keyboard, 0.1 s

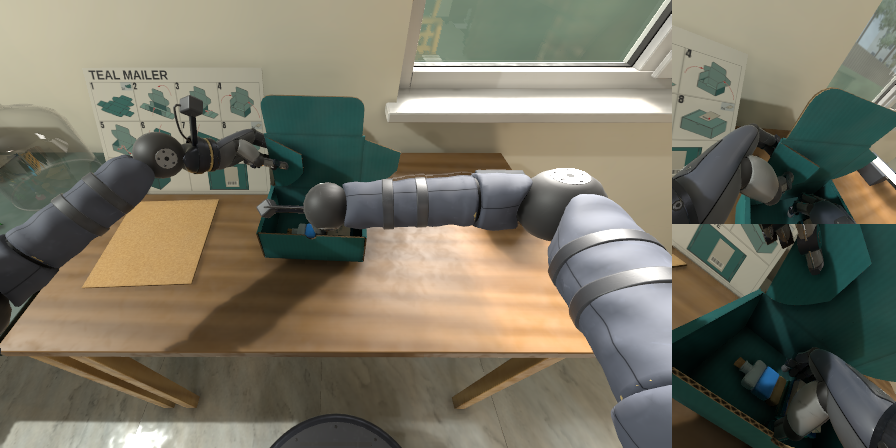R -29 504 417, -1 100 2, 1 -2 100, 76, tips 15 2 124, 21 92 126, 4 93 125, -13 92 122, -28 94 108. L -108 357 489, 87 50 -1, -2 0 -100, 10, tips 13 -36 122, 24 -60 125, 6 -62 124, -10 -43 56, -22 -41 51. Base. Head 0 49. Camera 1301, 0 75 66, 100 0 0

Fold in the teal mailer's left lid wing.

R> x1 L> x1
